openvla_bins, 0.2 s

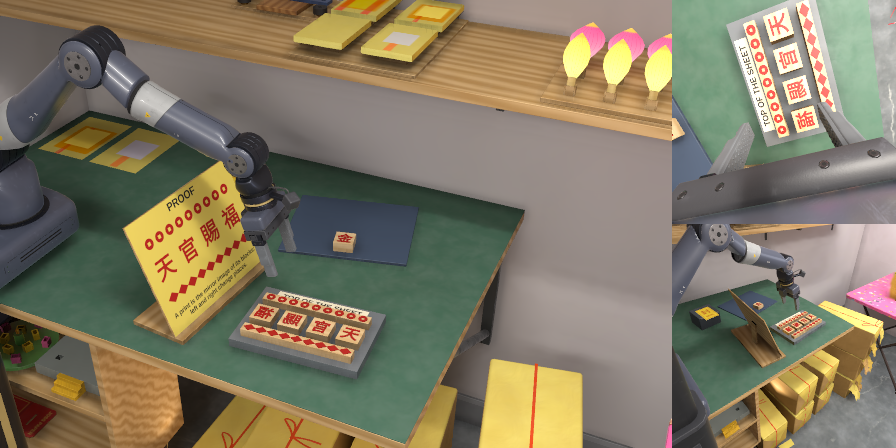R -108 66 1620, 26 86 44, -36 51 -78, 80. Base. Camera 1109, 0 -84 -55

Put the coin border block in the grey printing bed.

127 127 127 128 128 130 185 128 128 128
